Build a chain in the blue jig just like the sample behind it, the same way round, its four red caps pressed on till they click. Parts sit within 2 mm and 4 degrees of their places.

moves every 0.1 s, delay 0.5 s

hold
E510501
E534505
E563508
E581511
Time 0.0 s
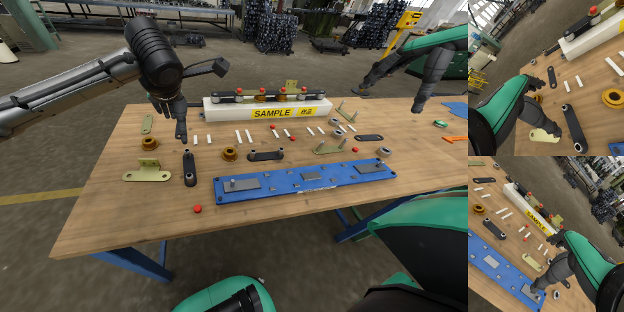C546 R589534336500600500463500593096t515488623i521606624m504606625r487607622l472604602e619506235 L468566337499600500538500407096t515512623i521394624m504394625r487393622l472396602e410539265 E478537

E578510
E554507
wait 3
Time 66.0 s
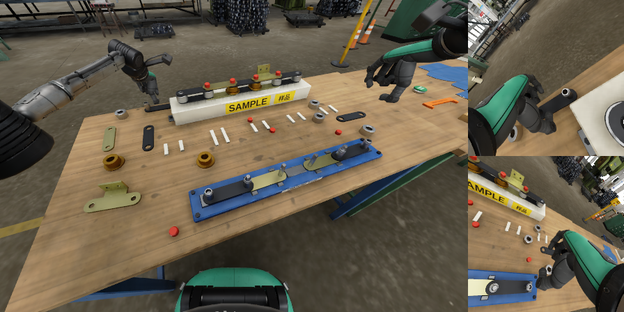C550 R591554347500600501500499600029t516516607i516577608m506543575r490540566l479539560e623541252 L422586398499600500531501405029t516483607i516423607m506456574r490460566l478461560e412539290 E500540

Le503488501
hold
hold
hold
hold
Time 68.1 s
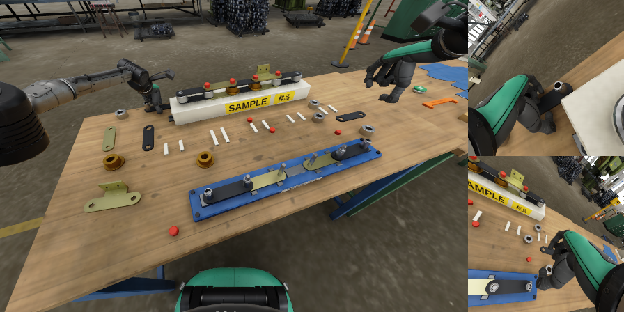C550 R591554347500600501500499600029t516516607i516577608m506543575r490540566l479539560e623541252 L420598399499600500530500405029t516483607i516423607m506456574r490460566l479461559e415534292 E500540

Lt501495499i501505500
L500501499
Lt501496500i501505500
Li500505500
Lt500498500i500505500
Li500499500
Lt500497500i500498500
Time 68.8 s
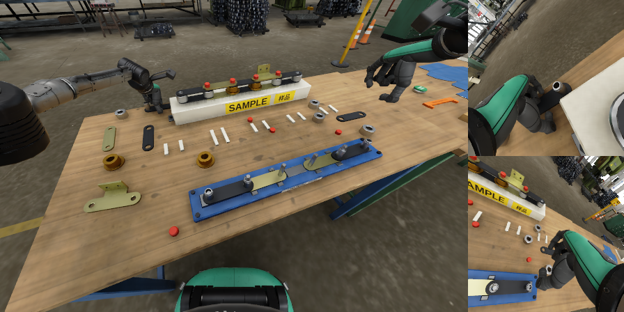C550 R591554347500600501500499600029t516516607i516577608m506543575r490540566l479539560e623541252 L421598398499600499530500405024t516481606i517426607m506456574r490460566l479461560e415534292 E500540

Lt500497499i501504498m500501499r500500499l500500499
Li501506499m500501497r500500498l500500498
L500501500r500500497
Lt500497499m500500497l500500498
Lt500496499i500505499m500500498r500499498l500499498
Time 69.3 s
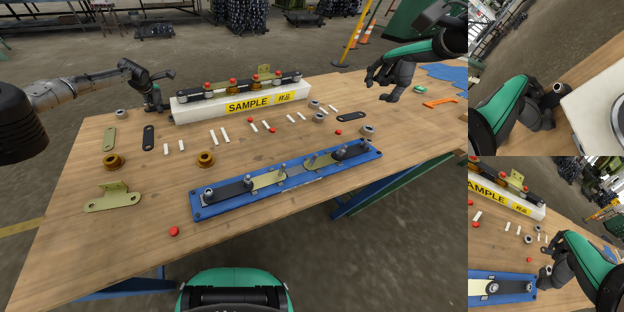C550 R591554347500600501500499600029t516516607i516577608m506543575r490540566l479539560e623541252 L421598398500600499530499405019t517477606i517430608m506456574r490460566l479461560e415534292 E500540

Lt500495498i501506498m500500498r500499498
Li501507498m500500498r500499498l500499498
hold
Lt500493498i501508497m500499498r500499498l500500498
R500498500
R502492500 Lt500492498i501509497m500499498r500499498
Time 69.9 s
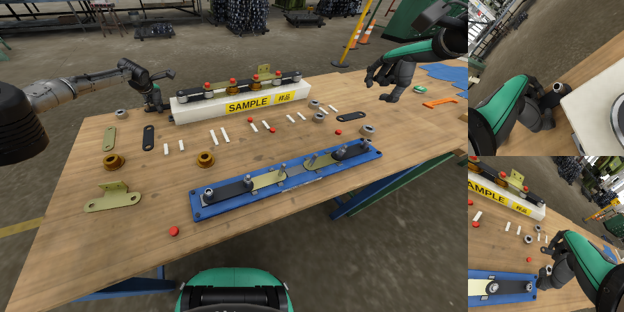C550 R591554347500600501500499600029t516516607i516577608m506543575r490540566l479539560e623541252 L421598398500600500530500405018t517477606i517430607m506457570r490459562l478460556e415534292 E500540

R506485500 L500500500
R516485500 L500496500t501491497i502511496m500500498r500500498l501499499
R528488500 L500491500
R541493500 L500484500i502510497m500500497r500499498l500499498
R549497499 L501478499t500489496i501511496
R552499499 L501471499t500488496i501512495r500499498
R550501499 L503465498t500487495i502513494l500500499
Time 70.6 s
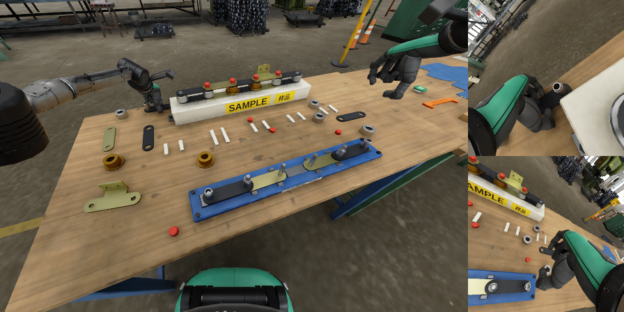C550 R592551347500600501500499600029t516516607i516577608m506543575r490540566l479539560e623540253 L421598398500600499530499405019t517477607i517430608m506456567r490458559l478460554e415534292 E500540

R543505499 L507459496m500499499
R534510500 L513458491e494476496
R521514500 L519461486e492475493
R510514499 L525467482e492477492
R503509499 L533476478
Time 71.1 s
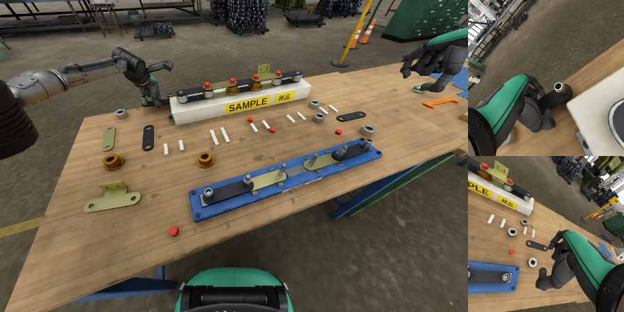C550 R616548347500600500499500600029t516516607i516577608m506543575r490540566l479539560e625538248 L421588398500600499531500405019t517477607i517431608m506456564r490457557l478459552e413528291 E500540

L537484474
L541491472
L542496472499499499500
L542498472e502490499
L542499471e505489499
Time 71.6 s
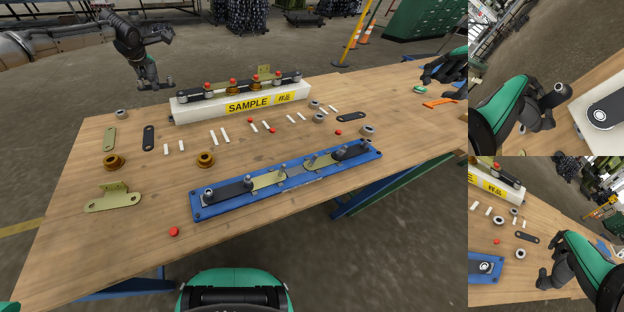C550 R629553347500600500499500600029t516516607i516577608m506543575r490540566l479539560e625538246 L429571393500600500531500405019t517477607i517431608m506455563r490457556l478459551e409519288 E500540

Re501497498 L542499471e506490502
L542500471e510492503
L542498472500500500500
L542499471
L542498471
